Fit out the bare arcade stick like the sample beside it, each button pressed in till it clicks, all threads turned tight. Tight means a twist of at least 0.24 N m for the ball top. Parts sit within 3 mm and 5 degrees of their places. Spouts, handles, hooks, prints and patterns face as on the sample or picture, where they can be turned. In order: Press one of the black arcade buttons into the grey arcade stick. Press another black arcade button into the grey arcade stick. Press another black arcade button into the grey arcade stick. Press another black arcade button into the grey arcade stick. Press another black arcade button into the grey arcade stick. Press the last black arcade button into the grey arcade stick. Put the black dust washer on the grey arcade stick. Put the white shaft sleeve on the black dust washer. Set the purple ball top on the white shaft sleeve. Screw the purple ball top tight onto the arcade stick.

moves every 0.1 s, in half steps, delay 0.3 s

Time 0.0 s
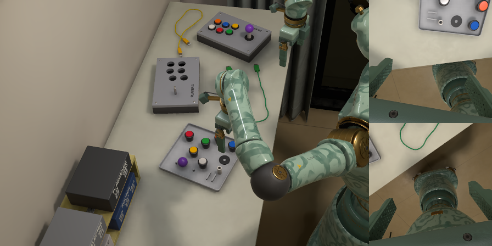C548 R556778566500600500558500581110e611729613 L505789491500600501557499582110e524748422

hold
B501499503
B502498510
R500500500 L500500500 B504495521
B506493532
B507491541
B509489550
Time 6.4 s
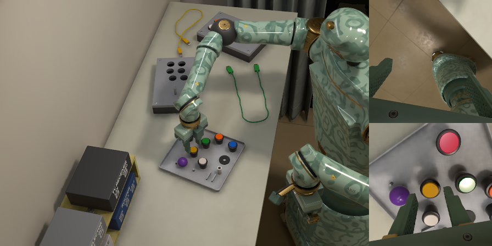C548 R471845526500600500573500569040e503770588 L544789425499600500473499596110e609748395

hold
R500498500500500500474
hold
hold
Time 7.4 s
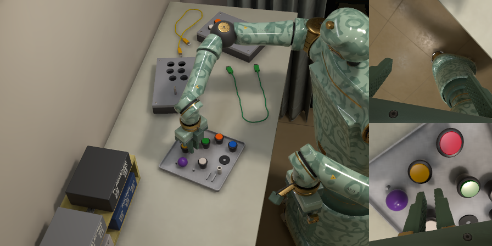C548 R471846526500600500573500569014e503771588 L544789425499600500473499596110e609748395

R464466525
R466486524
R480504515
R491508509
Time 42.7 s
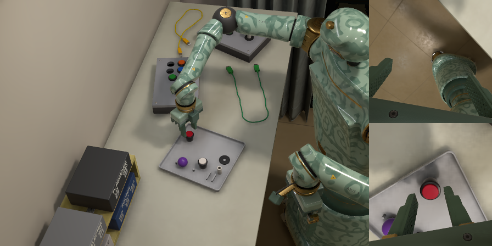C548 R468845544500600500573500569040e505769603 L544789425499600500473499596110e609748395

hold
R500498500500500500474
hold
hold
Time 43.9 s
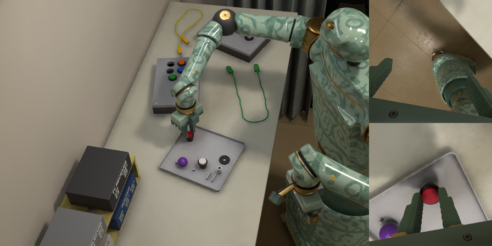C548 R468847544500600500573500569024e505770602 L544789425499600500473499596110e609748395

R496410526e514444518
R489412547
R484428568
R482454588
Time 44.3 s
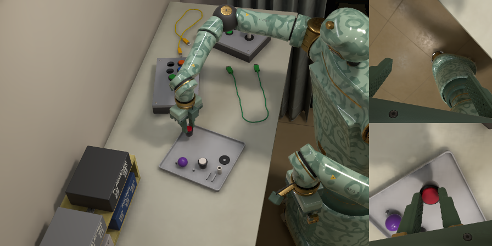C548 R467835546500600499573501569024e507761606 L544789425499600500473499596110e609748395

R478476600
R475490604502500500500
R475498604
R475500604
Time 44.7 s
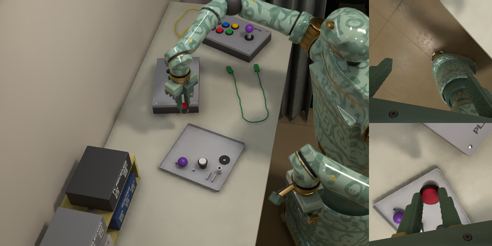C548 R464821562500600499573501569024e512756617 L544789425499600501473499596110e609748395

R475500606
R475500606
R477500604
R475500604
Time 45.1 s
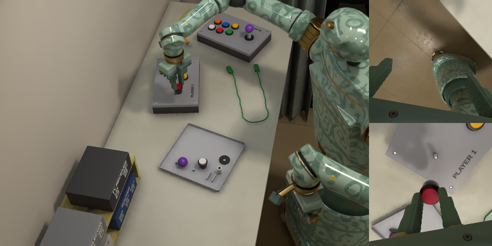C548 R458821585500600499573500569024e518757627 L544789425499600501473499596110e609748395

R476504602
R478518596
R480532584
R487538553
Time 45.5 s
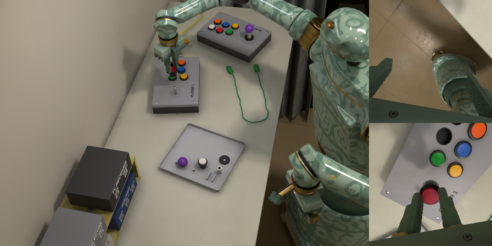C548 R453821608500600500573500569024e521760632 L544789425499600500473499596110e609748395

R493538519
R499524504
hold
hold
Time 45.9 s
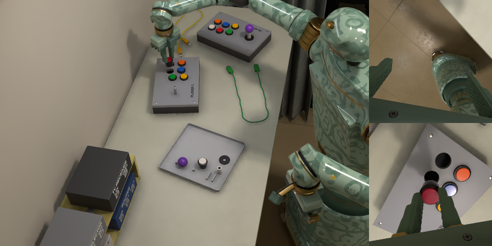C548 R449828623501600500573500569024e520764633 L544789425499600500473499596110e609748395

hold
hold
hold
R500498498
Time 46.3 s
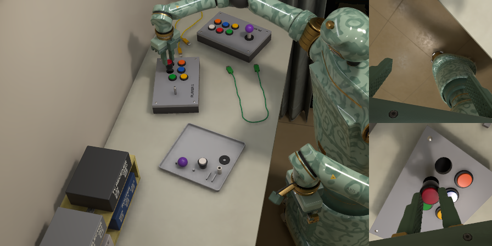C548 R449830624500600500573500569024e520765633 L544789425499600500473499596110e609748395

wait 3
R502514500
R504526501
R502528500
R500526500
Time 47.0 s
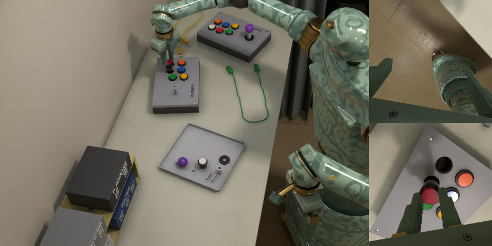C548 R449831623500600500573500569024e520765633 L544789425499600500473499596110e609748395

R502524500
R500524498
R500522500
R500518500
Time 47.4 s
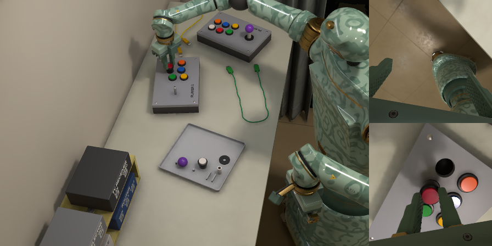C548 R450836623501600500573499569024e520767633 L544789425499600500473499596110e609748395

R500518498
R500522498
hold
hold
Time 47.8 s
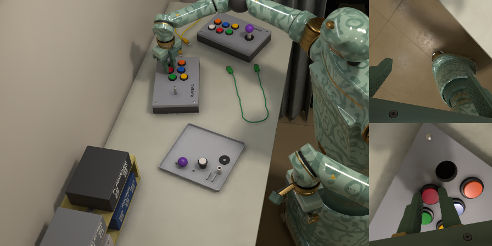C548 R450841624500600500573500569024e519769632 L544789425499600500473499596110e609748395

hold
R500512498
R500504498500500498510
R500502498500500500509
hold
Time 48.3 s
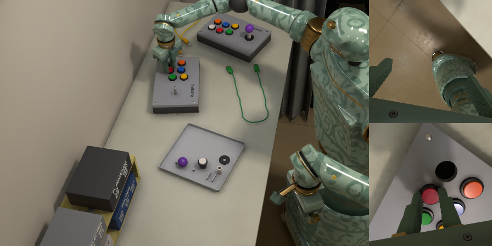C548 R450841624500600501573500569024e519769632 L545789425499600501473499596110e609748395

hold
R500496500
R500476500
R503454496
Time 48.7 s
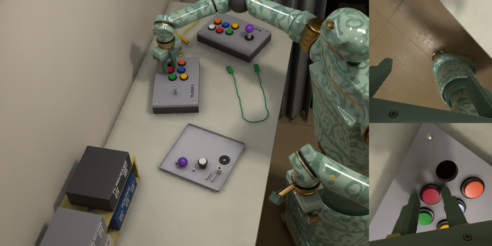C548 R450841623500600501573499569033e519769633 L544789425499600500473499596110e609748395

R509432481
R514424460
R522446430e503464496
R527476409500498498507
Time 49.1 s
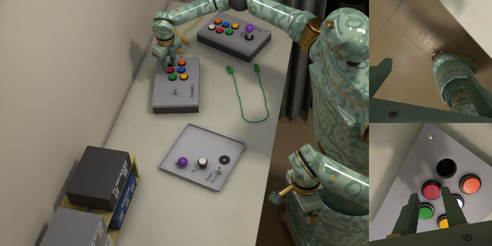C548 R450834622500600501573499569033e521765633 L544789425499600500473499596110e609748395

R528498399
R529510397
R531514397
R531514397
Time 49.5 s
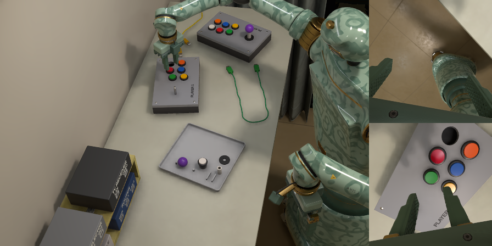C548 R454825609500600501572499569040e521760633 L544789425499600500473499596110e609748395

R531514397
R531514397
R528514399
R528514399
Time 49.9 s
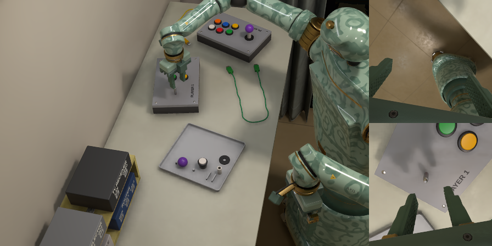C548 R460827586500600501572499569040e517760627 L544789425499600500473499596110e609748395

R529514397
R529514397
R529514397
R530514399
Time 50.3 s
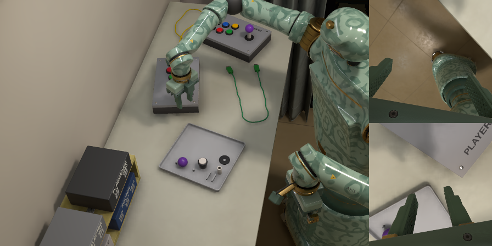C548 R467831560500600501572499569040e509761613 L544789425499600500473499596110e609748395

R530514399
R528514399
R528514401
R525516409
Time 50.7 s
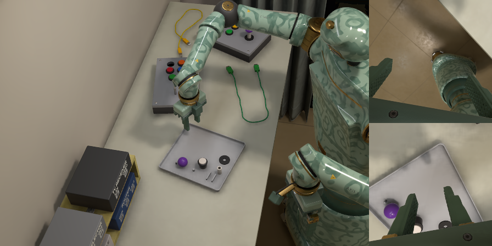C548 R473834537500600501572499569040e505763597 L544789425499600500473499596110e609748395

R520520432
R512522459
R506514483
hold
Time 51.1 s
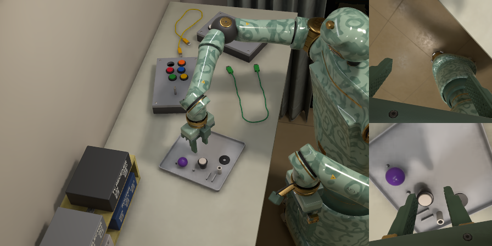C548 R478838517500600501572499569040e503766580 L544789425499600500473499596110e609748395

hold
hold
hold
hold
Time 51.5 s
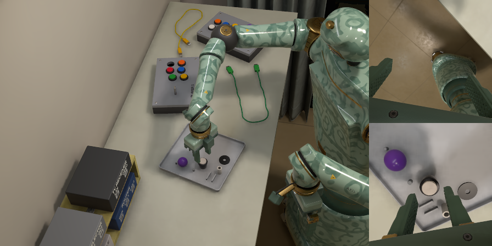C548 R479840513500600501572500569040e503767578 L544789425499600500473499596110e609748395

R500500502
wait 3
R500512500498502500500
R500524500
R500528500
R500522500
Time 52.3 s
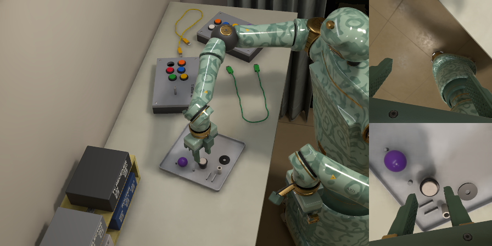C548 R479842513500600500572500569040e503768579 L544789425499600500473499596110e609748395

R502512500
hold
hold
R500498500500500500474
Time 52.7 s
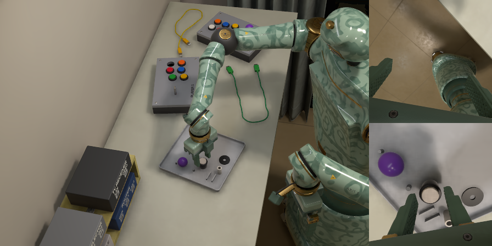C548 R479847513500600500573500569040e503771578 L544789425499600500473499596110e609748395

hold
hold
hold
hold
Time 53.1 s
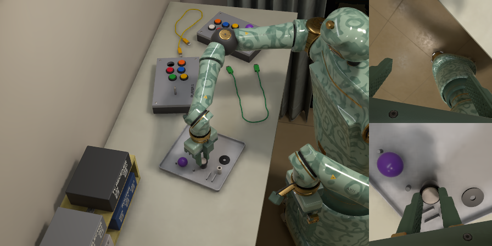C548 R479847513500600500573500569024e503771578 L544789425499600500473499596110e609748395

hold
R502478502
R501456504
R497434520
R490424539
R485438565
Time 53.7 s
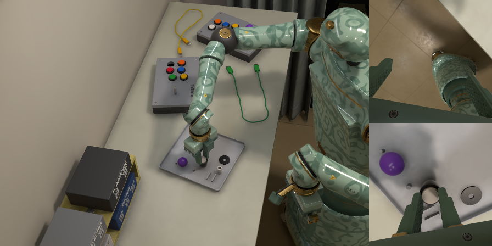C548 R479842513500600500573500569024e503768579 L544789425499600500473499596110e609748395

R482460586
R478476598
R476484600
R476488600502500500500
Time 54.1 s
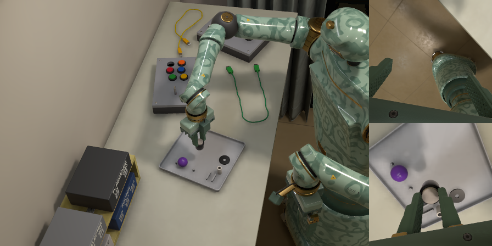C548 R476829526500600499573500569024e504760592 L544789425499600501473499596110e609748395

R476486600
R476486600
R476488600
R476488600
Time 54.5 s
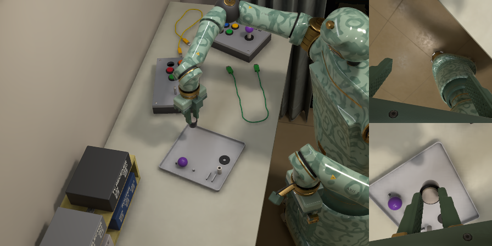C548 R471826548500600500573500569024e508758609 L544789425499600501473499596110e609748395

R476486600e529492553
R476486600e530492547
R476486600
R476486600
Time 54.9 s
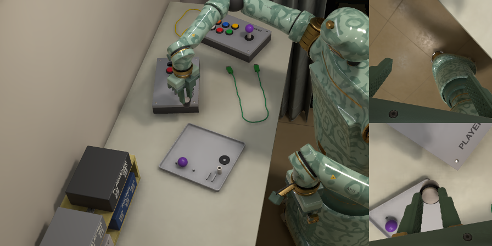C548 R465823571500600500573500569024e515757622 L544789425499600501473499596110e609748395

R476488600
R476486598
R476486598
R476486600
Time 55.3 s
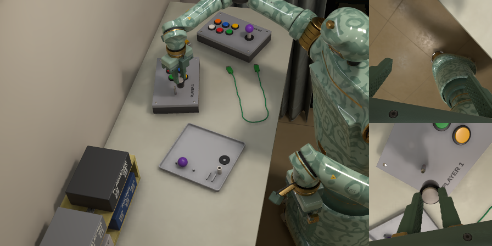C548 R460821593501600499573500569024e521757631 L544789425499600500473499596110e609748395

R476488600
R476492600
R476502596
R479532578
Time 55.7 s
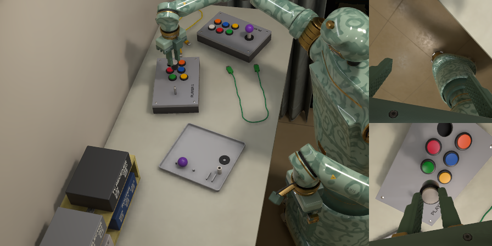C548 R455818612501600499573500569024e523758635 L544789425499600500473499596110e609748395

R484558558
R490558531
R497544510
R500522500
